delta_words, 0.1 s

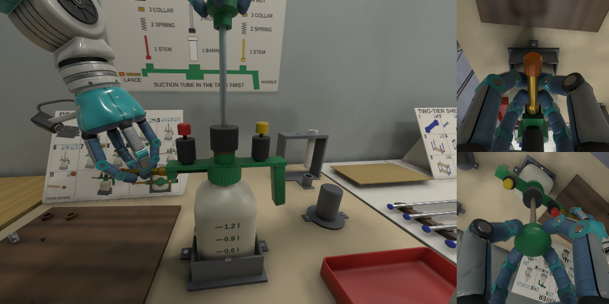R -7 -109 251, 1 100 0, -99 1 13, 34, tips 0 -23 123, 23 0 123, 0 24 123, -24 0 123. L -145 117 237, 26 97 2, -75 19 63, 15, tips 0 14 123, 14 0 123, 0 -15 123, -15 0 123. Base. Head -38 20. Camera 315, 0 34 94, 100 0 0

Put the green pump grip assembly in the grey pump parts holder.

R right 1 up 27 away 1 cw 1 close 15t500510496i485500494m499484493r516500493 L up 1 tipaway 0 open 5t500503500i503500500m500497500r497500500 B500500500
